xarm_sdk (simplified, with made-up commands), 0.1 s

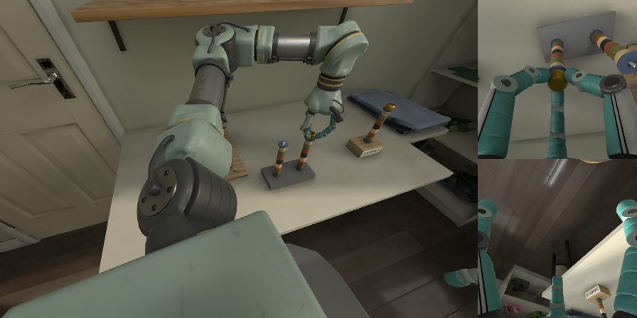R 451 -34 227, 0 0 -100, 0 100 0, 142, tips 0 -82 147, 71 41 147, -71 41 147. L 440 409 195, 0 0 -100, -97 -24 0, 20, tips 0 18 146, 16 -9 146, -16 -9 146. Base. Head 67 46. Camera 56 77 549, 26 64 -72, 92 -38 0
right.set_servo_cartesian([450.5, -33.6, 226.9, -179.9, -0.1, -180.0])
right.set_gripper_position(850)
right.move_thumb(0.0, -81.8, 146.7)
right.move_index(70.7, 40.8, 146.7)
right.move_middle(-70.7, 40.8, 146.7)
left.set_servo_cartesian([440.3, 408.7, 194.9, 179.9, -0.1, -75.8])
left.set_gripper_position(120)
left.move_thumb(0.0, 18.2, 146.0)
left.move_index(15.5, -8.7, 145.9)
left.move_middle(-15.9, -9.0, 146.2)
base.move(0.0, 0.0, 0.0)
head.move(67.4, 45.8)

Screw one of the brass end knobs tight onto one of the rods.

right.set_servo_cartesian([450.7, -33.8, 226.8, -179.9, -0.1, -180.0])
left.set_servo_cartesian([439.7, 408.2, 194.2, 179.8, -0.1, -69.1])
left.set_gripper_position(39)
left.move_thumb(0.0, 17.7, 145.5)
left.move_index(14.5, -7.7, 145.5)
left.move_middle(-14.4, -8.0, 145.7)
head.move(67.3, 45.8)
